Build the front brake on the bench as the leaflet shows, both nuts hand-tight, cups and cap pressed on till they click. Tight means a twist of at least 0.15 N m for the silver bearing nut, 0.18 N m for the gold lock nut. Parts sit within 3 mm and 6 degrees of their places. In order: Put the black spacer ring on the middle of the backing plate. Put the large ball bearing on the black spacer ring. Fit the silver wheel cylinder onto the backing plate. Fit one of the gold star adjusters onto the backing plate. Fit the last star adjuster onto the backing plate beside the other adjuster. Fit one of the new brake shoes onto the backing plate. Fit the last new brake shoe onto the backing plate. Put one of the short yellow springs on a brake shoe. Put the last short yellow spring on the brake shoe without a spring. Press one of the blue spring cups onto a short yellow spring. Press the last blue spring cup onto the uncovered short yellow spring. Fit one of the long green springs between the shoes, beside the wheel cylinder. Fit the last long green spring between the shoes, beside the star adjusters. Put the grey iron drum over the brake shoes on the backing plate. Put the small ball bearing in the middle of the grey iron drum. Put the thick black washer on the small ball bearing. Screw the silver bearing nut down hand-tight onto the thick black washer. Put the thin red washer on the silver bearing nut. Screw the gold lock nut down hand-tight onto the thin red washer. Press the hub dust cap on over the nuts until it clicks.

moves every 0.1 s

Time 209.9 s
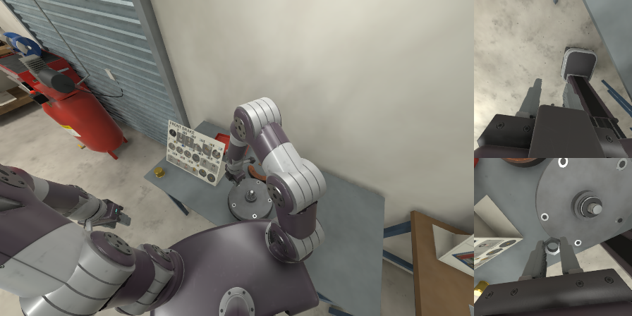C554 R501680338499600501567501426026e513557315 L393653284500600500598500518040e424537261

R545497473500468499500
R541500475500471498500
R534500480501476498500
R521499487500486499500
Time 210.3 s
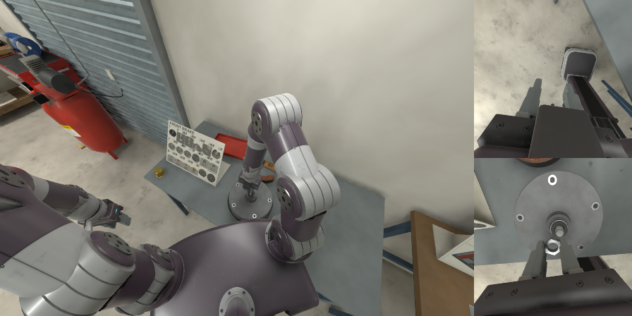C554 R516679328500600502591501459026e522553313 L393653284500600500598500518040e424537261

R510499494500494499500
R504499498500498499500
hold
hold
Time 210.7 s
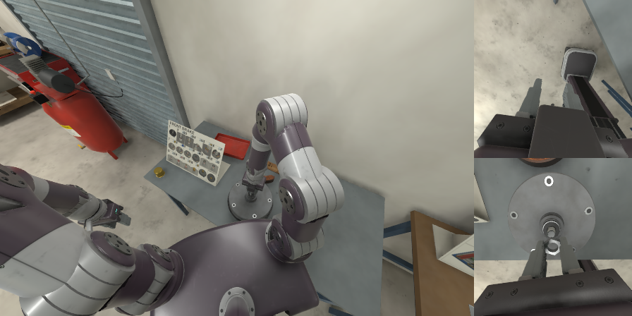C554 R519679327501600502593500464026e523553312 L393653284500600500598500518040e424537261

hold
R501512504499500500500
R501523508498500501500
R501522506
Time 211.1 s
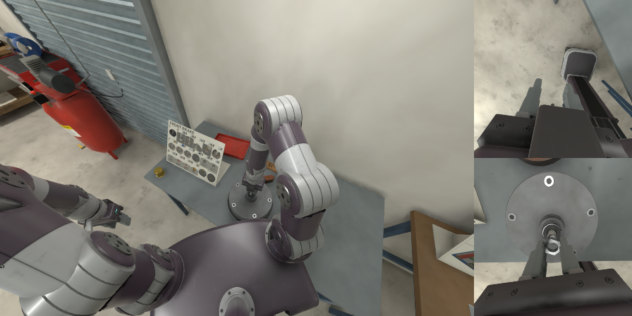C554 R519682328501600500593499464026e522557318 L393653284500600500598500518040e424537261

R501516503
R501512501e500513501 Le500499500
R501511500e501513498 Le500499500
R500509500e500510498 Le500499500
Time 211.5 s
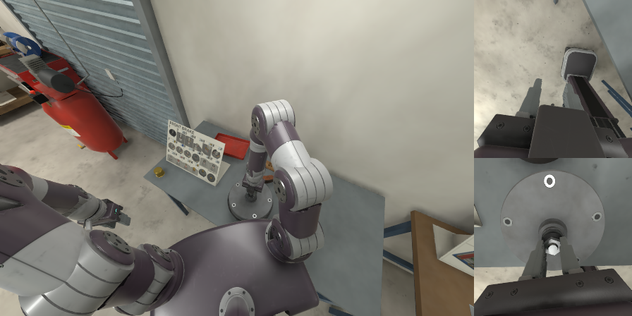C554 R519690329500600500593500464026e522563321 L393652284500600500598500518040e424537261

R500506500
hold
hold
R500501500500523500500
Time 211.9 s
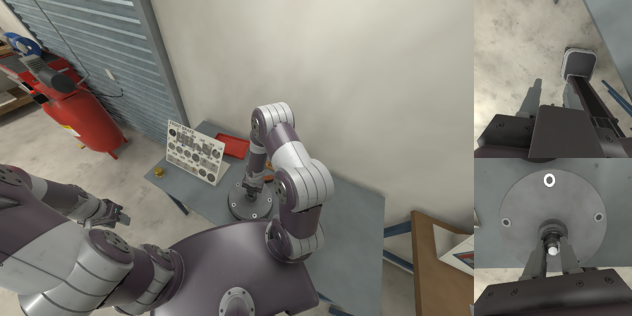C554 R519691329500600500593500464026e522564321 L393652284500600500598500518040e424537261

R500500500500546500500
R500500500500556500500e500500499 Le500499500
R500500500500556500500e501501496 Le500498500
R500500499500557500500
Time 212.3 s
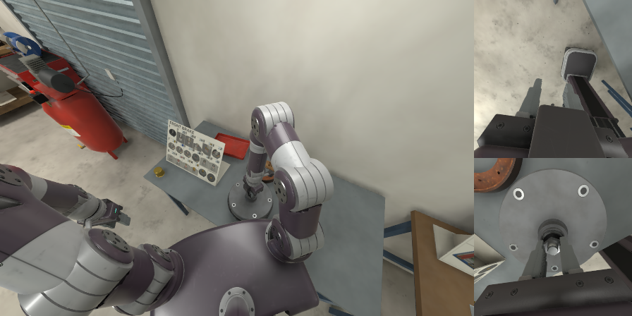C554 R519691329500600500546500411026e522564320 L393652284500600500598500518040e424536261

R500500499500557500500
R499500499500557500500
R499500499500557501500
R499500499500557501500
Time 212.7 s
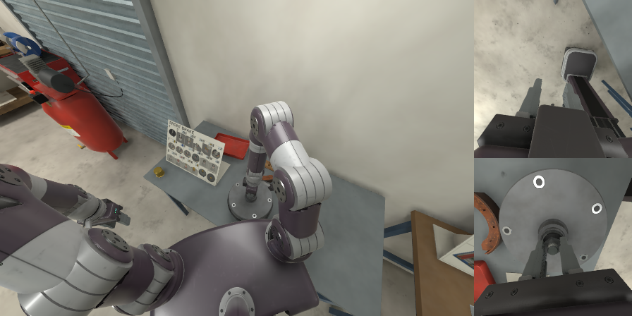C554 R519691329500600500466500406026e521564320 L393652284500600500598500518040e423536261

R498500498500556501500
R498500498499557501500
R498500498499556501500
R497500499499557501500
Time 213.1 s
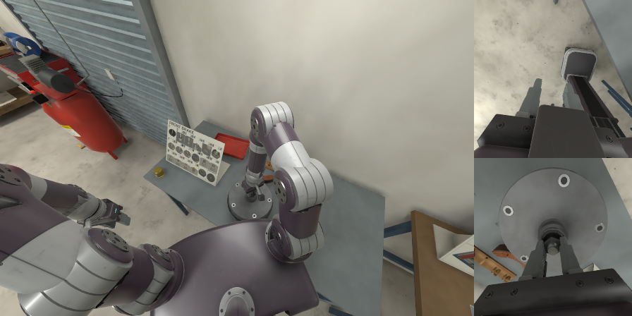C554 R519691329501600500408501461026e521564320 L393652284500600500598500518040e423536261

R497500499499556502500
R496500499500557502500
R496500499500557502500
R496500499499557502500
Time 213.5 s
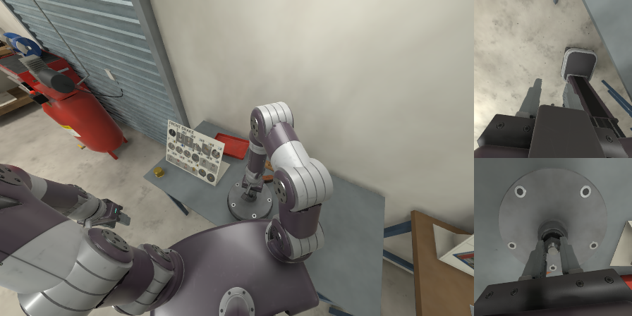C554 R519691329502600500408501540026e521564321 L393652284500600500598500518040e423536261

R496500500500556502500
R495500500500557503500
R495500501500557503500
R495500501500556503500
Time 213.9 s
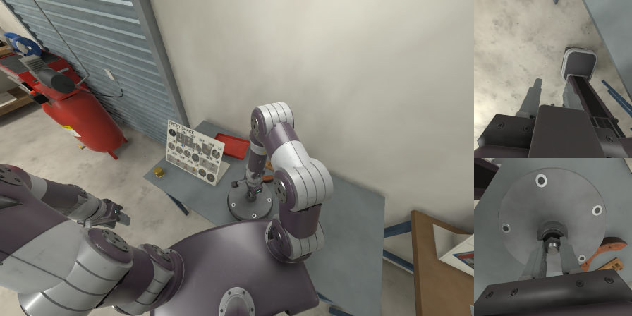C554 R520691329502600499467501594026e521564321 L393652284500600500598500518040e423536261

R495500501500556502500
R495500502500557502500
R495500502501557502500
R495500503501557502500
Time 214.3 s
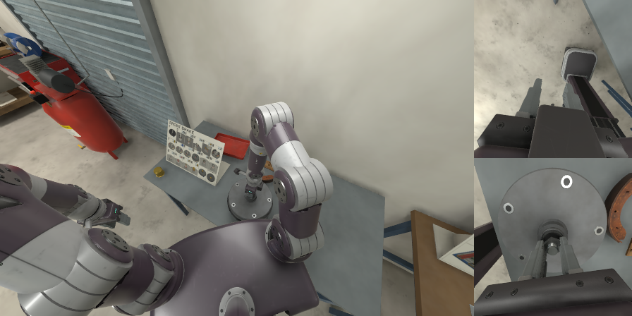C554 R520691328502600499537500593026e521564321 L393652284500600500598500518040e423536261

R495500503501553503500
R495500503501534502500
hold
hold
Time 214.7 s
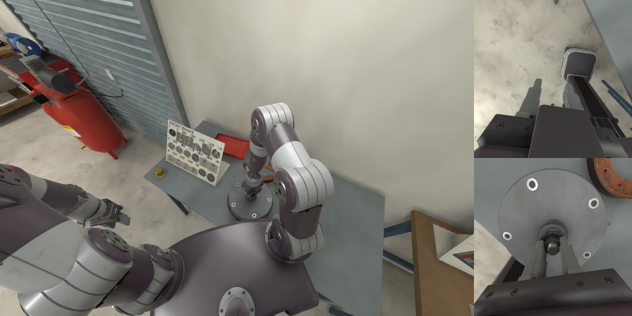C554 R520691328502600499584499555026e521564321 L393652284500600500598500518040e423536261

hold
R496500504501500502514
R496500504501500502510
hold
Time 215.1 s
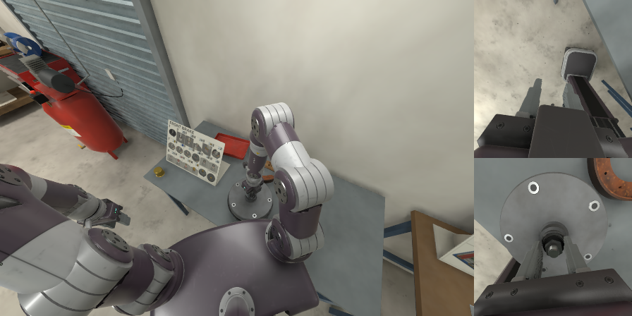C554 R519691329500600499584500555036e522564321 L393652284500600500598500518040e424536261

hold
R500499499501487500500
R501499498501464500500
R501499497501447499500
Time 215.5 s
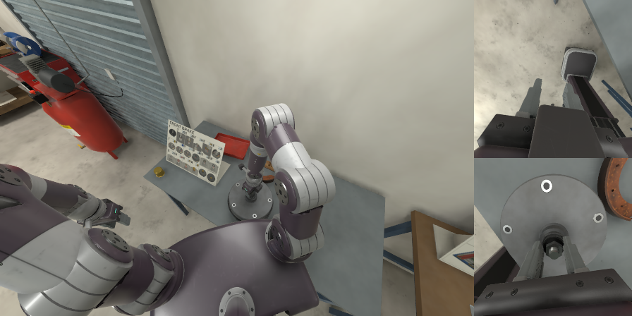C554 R519691329500600500561500579036e522564320 L393652284500600500598500518040e424536261

R500499498500441499500
R500499499500440499500
R501500499500440500500
R501500499501441500500
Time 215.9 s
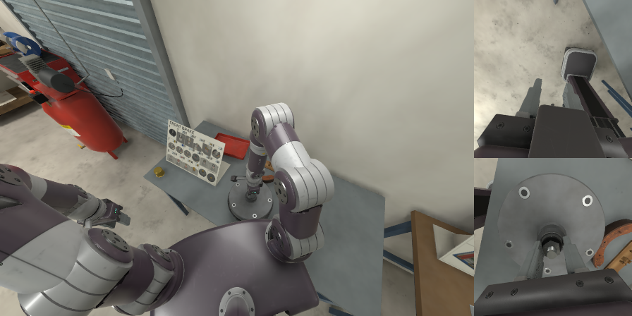C554 R519691329500600500478500597036e522564320 L393652284500600500598500518040e424536261

R501499498501441499500
R501499498501441499500
R501499499500441499500
R501500500500442500500
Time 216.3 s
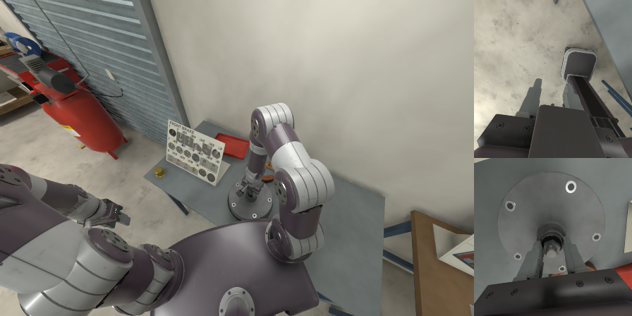C554 R519691329500600500411500546037e522564320 L393652284500600500598500518040e424536261

R501500500500441500500
R501500500501441500500
R500499500501441500500
R500499499501441499500
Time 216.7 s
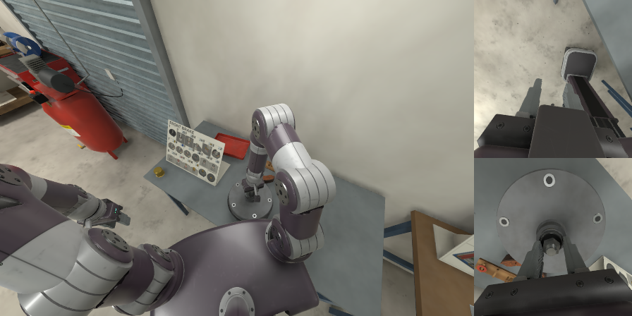C554 R519691329500600500408500462037e522564320 L393652284500600500598500518040e424536261

R501499499501441499500
R501500499500441500500
R501500499500440500500
R502499499500441499500e498499504 Le500499500
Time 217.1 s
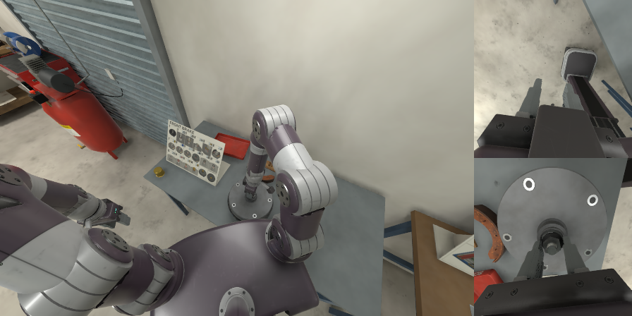C554 R519691329500600500470500405036e523564319 L393652284500600500598500518040e424536261

R502499499501441499500
R501500499500440500500e499500501
R501500499500440500500
R502499500500441500500
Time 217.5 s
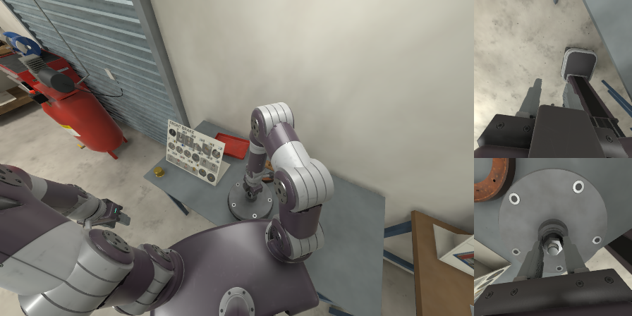C554 R519691329500600500554500416036e522564320 L393652284500600500598500518040e424536261

R502499500500441500500
R501500499500454500475
R501499499501477500500
hold
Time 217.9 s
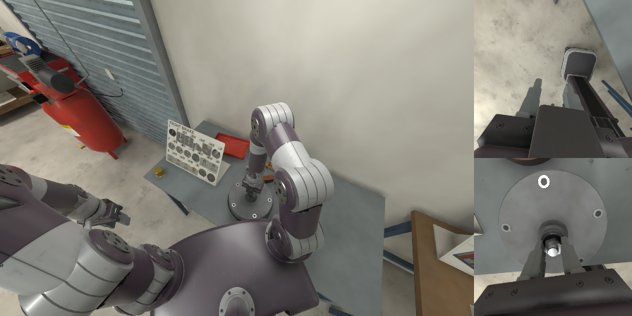C554 R519691329500600500590500456030e522564320 L393652284500600500598500518040e424536261

hold
R500499499500514500500
R500499499500537500500
R500499499500554501500
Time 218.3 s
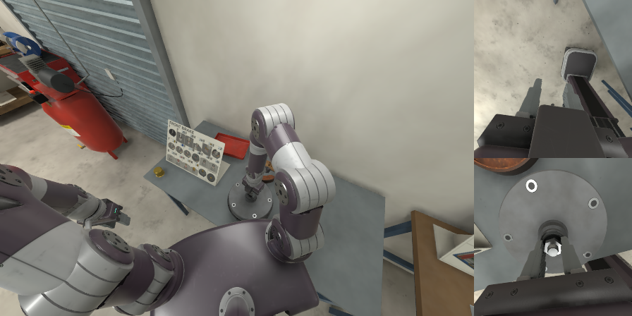C554 R519691329500600500569500428030e522564319 L393652284500600500598500518040e424536260

R500499499500560501500
R500499499500559500500
R500499499500560500500e500501497 Le500499500
R500499499501559500500e499500498
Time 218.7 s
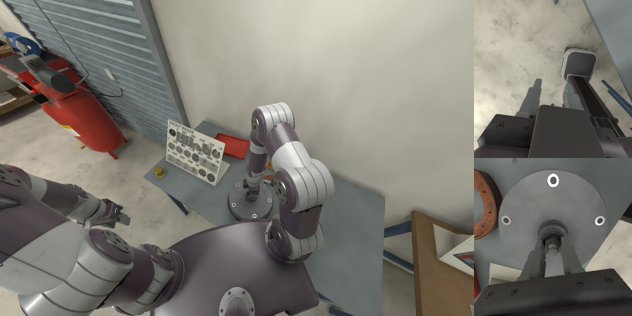C554 R519691329500600500489500401030e522564320 L393652284500600500598500518040e424536261

R500499499500560500500e501501494 Le497499501
R500499499500560500500e504502486 Le498499501
R500499499500560500500
R500499498500560500500
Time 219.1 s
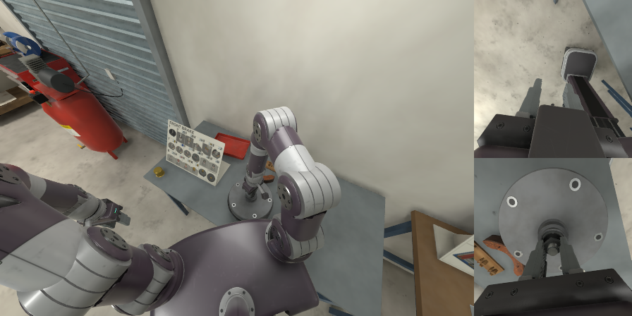C554 R519691329500600500417500444026e523564317 L393652284500600500598500518040e423536261

R500499498500560500500
R500499498500559500500
R500499498500560500500
R500499498500561500500
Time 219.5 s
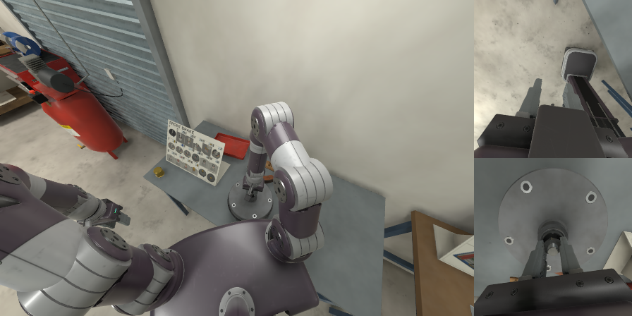C554 R520691329501600500404501528026e522564320 L393652283500600500598500518040e423536260

R499499498500560500500
R499499498500559500500
R499499498500560501500
R499499498500560501500
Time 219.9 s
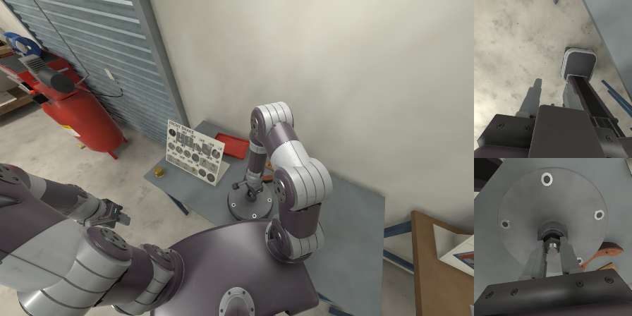C554 R520691329501600500460501591026e521564321 L393652284500600500598500518040e423536261

R498499498500560501500
R498499498500560501500
R498499499500559501500
R498499499500559500500
